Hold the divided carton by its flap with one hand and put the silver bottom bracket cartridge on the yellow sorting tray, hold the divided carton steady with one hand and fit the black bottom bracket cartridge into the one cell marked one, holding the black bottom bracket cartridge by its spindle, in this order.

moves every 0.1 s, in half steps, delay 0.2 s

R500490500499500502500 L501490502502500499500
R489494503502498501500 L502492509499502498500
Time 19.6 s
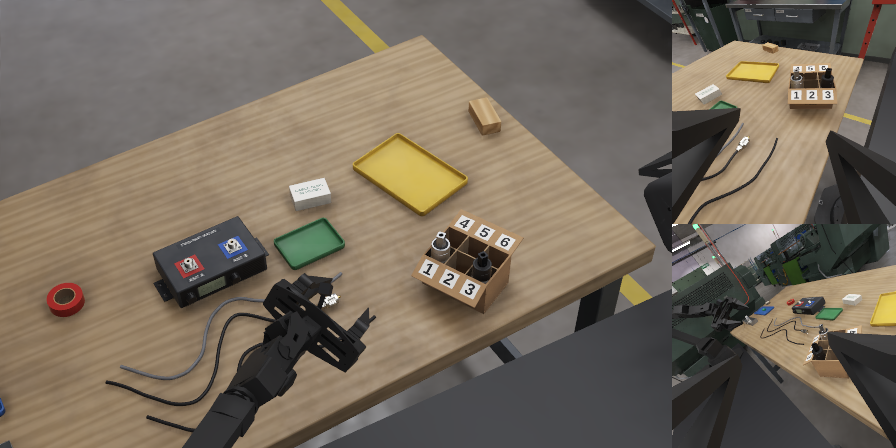C547 R598769515402521504509522597066 L490787481543543579571538441066

R474498505503494497500 L505496518493504496500
R453504511505492491500 L510500530488508492496
R428510518504488487500 L516504544479510485500
R405520524501484482500 L521514556470514481494
R390528525503482478500 L522520565463516476500
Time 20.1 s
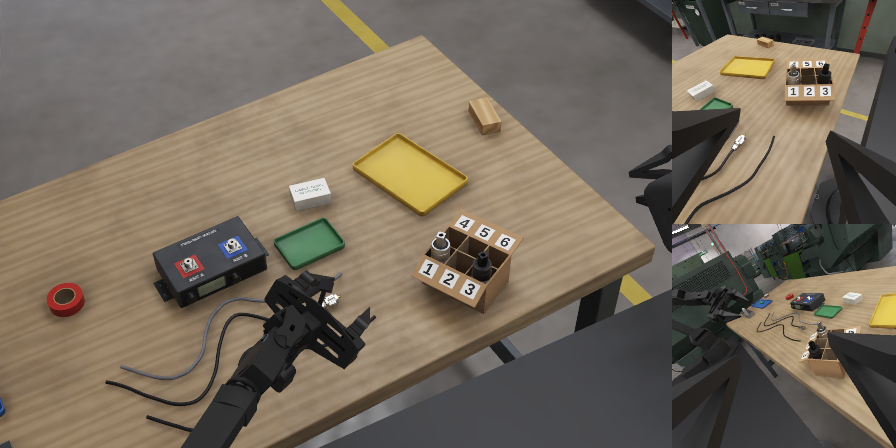C547 R594772516403526502506515599066 L491789483546547575569535436062

R383532527503480476500 L521524569461518478500
R376534529506480473500 L521528569461518478500
R373536533509480471500 L520530567460520480495
R373540535513480471500 L520530567458520479500
R377542534516478469500 L519528568460520482500
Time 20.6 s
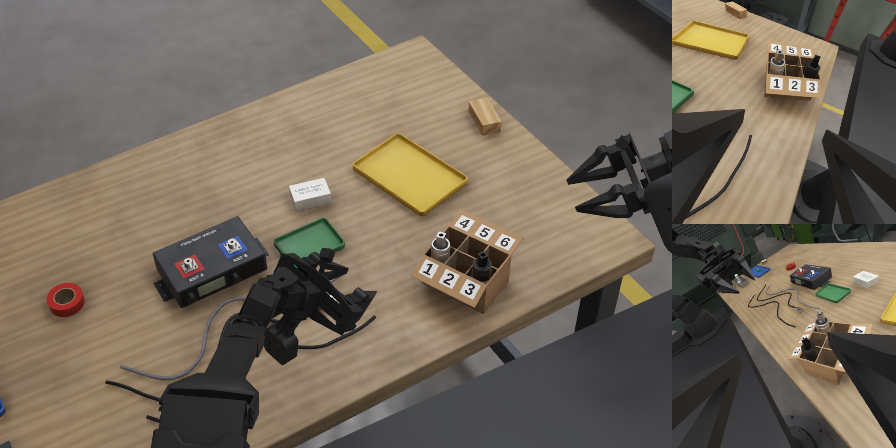C547 R573781521411544491495510599066 L495796495561558554563506423055

R379546534518476470500 L519528568460520482500
R379546532518476470500 L518530570462520482495
R379544532519476470500 L519530568462520482500
R382540531519478472500 L517530570462520482500
R396530527516480476500 L515530567462520482500
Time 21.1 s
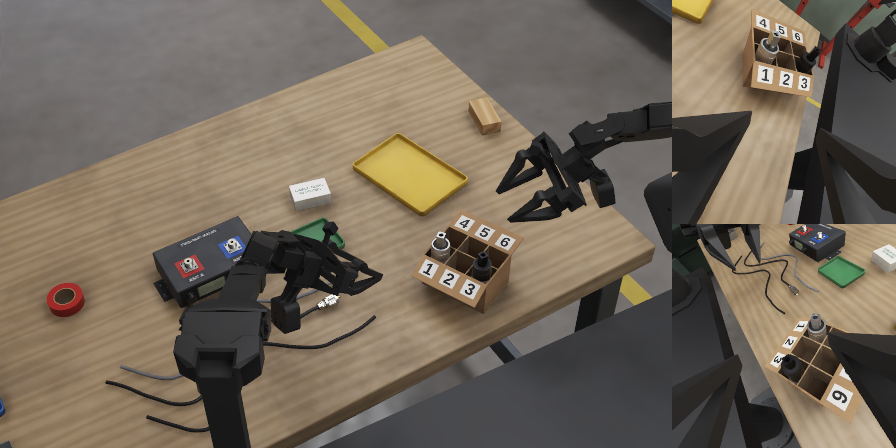C547 R549793528426565484482504598066 L499805507574562526551473418050

R418520523514484481500 L515530567462520480496
R447504515509488490500 L514528565462520480500
R470494508 L514528565462520482497
L518524566462520482500
L520520565464520481500
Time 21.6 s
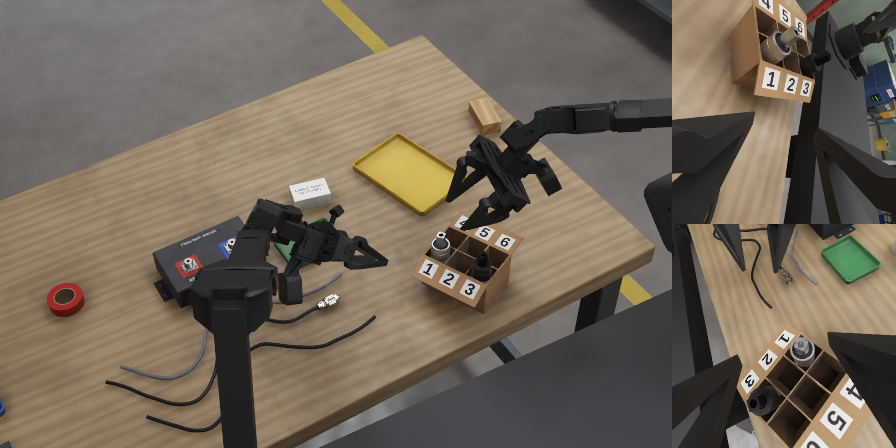C547 R533801533439577482471500596066 L503813520583555498535444425043

L519514556470518482500
L518506543477514485500
L515496527488510490500
hold
L508484509
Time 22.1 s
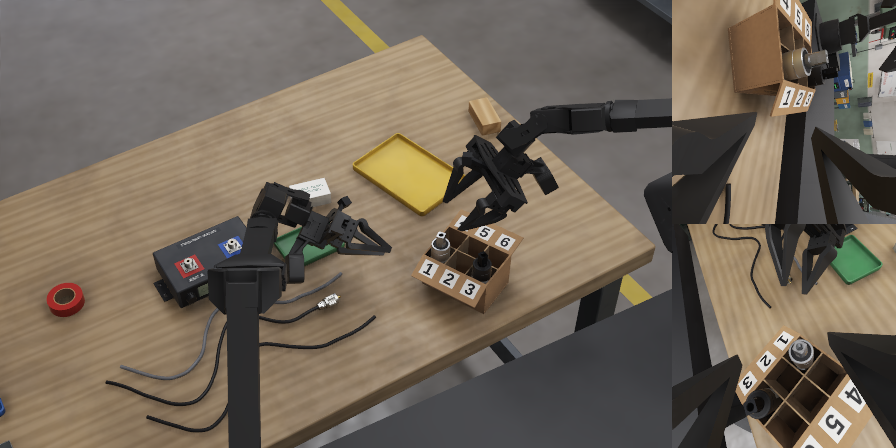C547 R532801533440578482470500595066 L505820530587543476521424439043

hold
R492482500503498505496 L507486504501500496494
R489484501503490505500 L515498498500500494500
R489486503503480505494 L525512493499500489492
R487492502501468504500 L539524487498500485500
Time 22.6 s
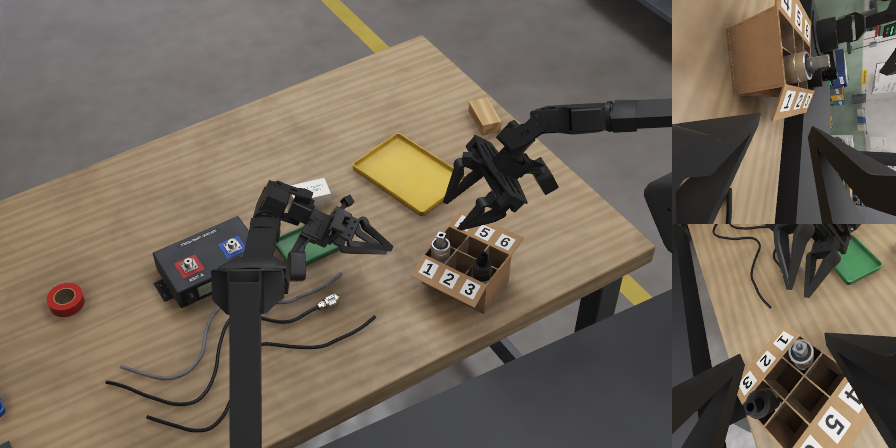C547 R532801533440578482470499595062 L506820531587541473518422440037

R488498507501460502493 L551532482497500482497
R487500509499454502500 L555526483
R485500508499452502494 L554518487498502491497
R486500506499452502500 L549510490
R484502504501452502493 L543506490501500496500
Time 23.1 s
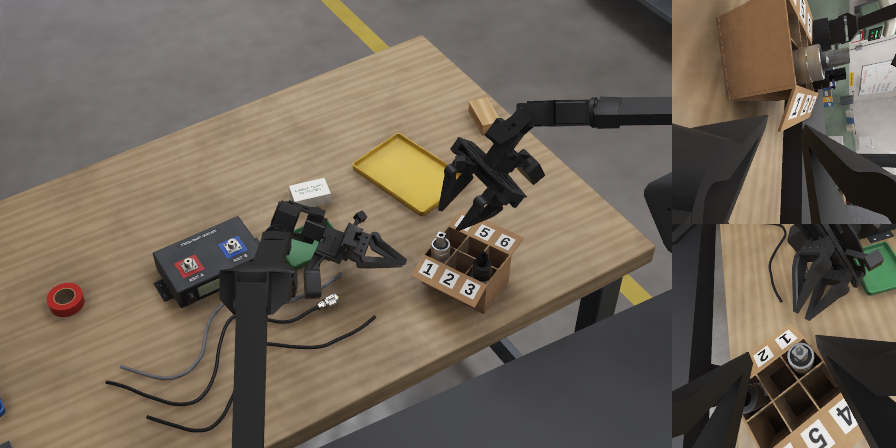C547 R531804533447579468446498584043 L513827528590533472512420441024

R486504504501450502500 L529500494
R486504504502450501494 L518496497502498499476
R489508507502452501500
R489514507502456501500
R494528505502468501500
